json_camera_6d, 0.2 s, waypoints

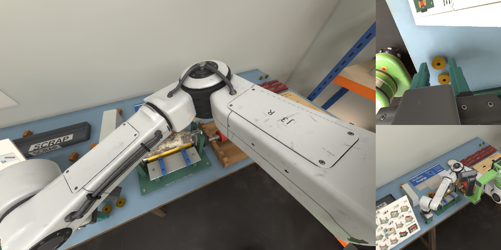R -252 248 371, 0 65 76, -34 -72 60, 36. Base. Head -25 50. Camera 479, 0 -64 -76
{"arm": {"position": [-0.252, 0.248, 0.371], "rotation": [-0.939, 0.261, -0.226, -0.345, -0.718, 0.605], "gripper": 0.036}, "base": [0.000, 0.000, 0.000], "head": [-0.439, 0.870]}

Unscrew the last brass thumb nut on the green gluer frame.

{"arm": {"position": [-0.251, 0.225, 0.351], "rotation": [-0.990, 0.105, -0.095, -0.142, -0.757, 0.638], "gripper": 0.036}, "base": [0.000, 0.000, 0.000], "head": [-0.439, 0.870]}
